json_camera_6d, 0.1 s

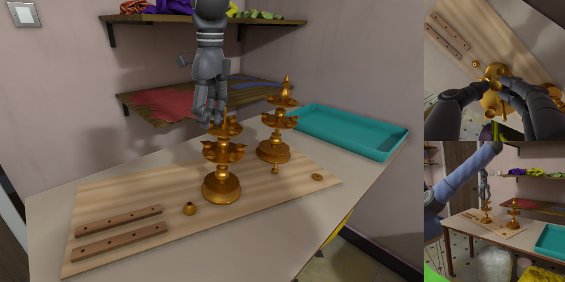R -8 -57 554, -2 87 49, 43 -44 79, 16, tips 0 -20 177, 15 19 179, -15 18 178. Camera 478, 2 -87 -49
{"arm": {"position": [-0.008, -0.057, 0.554], "rotation": [-0.902, -0.228, 0.367, 0.431, -0.439, 0.788], "gripper": 0.016, "thumb": [0.000, -0.020, 0.177], "index": [0.015, 0.019, 0.179], "middle": [-0.015, 0.018, 0.178]}}

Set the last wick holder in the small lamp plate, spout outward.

{"arm": {"position": [-0.007, -0.057, 0.554], "rotation": [-0.933, -0.193, 0.304, 0.359, -0.454, 0.816], "gripper": 0.001, "thumb": [0.000, -0.015, 0.175], "index": [0.015, 0.016, 0.178], "middle": [-0.015, 0.015, 0.177]}}
